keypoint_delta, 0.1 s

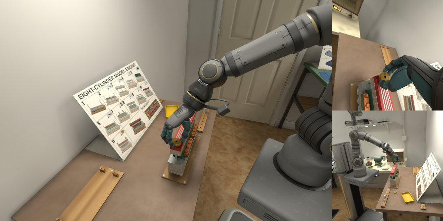R 29 348 370, 2 100 1, -94 2 -34, 21, tips 13 23 104, 20 56 106, 6 57 105. Base. Camera 521, -1 54 84, 100 1 0

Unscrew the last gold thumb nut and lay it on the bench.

R500499503471501506520500490t498514496i498490498m499492498 B500500500
